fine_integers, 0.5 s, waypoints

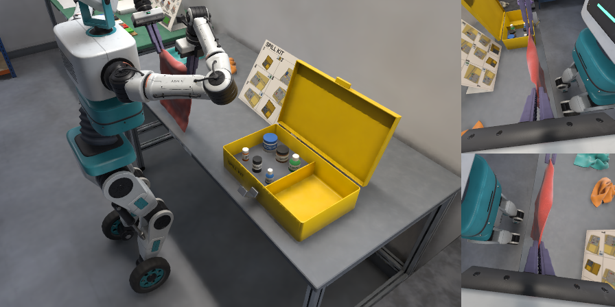R 331 -130 287, -1 31 -95, 100 1 -1, 3. L 328 130 286, 0 -61 -79, -100 0 0, 7. Base. Camera -256 -1285 994, 42 63 -65, 83 -56 -1
33119,-12956,28707,-20368,-20606,-3173,315,32841,12988,28552,18444,-18412,6296,690,0,0,0

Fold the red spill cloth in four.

38972,-13123,24937,-20421,-20602,-3232,31,38653,13239,24813,18541,-18308,6410,622,-11,6,-3
